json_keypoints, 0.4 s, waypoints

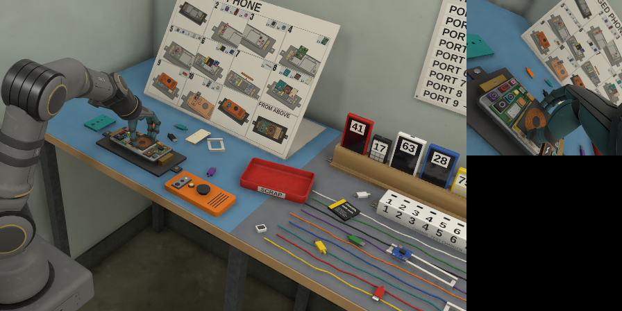R 528 94 46, 1 -3 -100, 100 0 1, 46, tips 12 9 105, 18 67 105, 4 69 105. Base. Camera -313 -739 804, 69 45 -56, 58 -81 7
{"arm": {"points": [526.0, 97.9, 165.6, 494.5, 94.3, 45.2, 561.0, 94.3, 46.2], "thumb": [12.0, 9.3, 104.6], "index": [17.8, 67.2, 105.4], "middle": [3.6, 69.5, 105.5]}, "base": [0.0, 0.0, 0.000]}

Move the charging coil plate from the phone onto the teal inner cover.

{"arm": {"points": [525.9, 97.2, 177.4, 501.9, 93.5, 57.1, 553.4, 93.5, 57.9], "thumb": [13.3, 23.7, 103.3], "index": [17.6, 58.3, 104.4], "middle": [3.7, 64.8, 104.5]}}
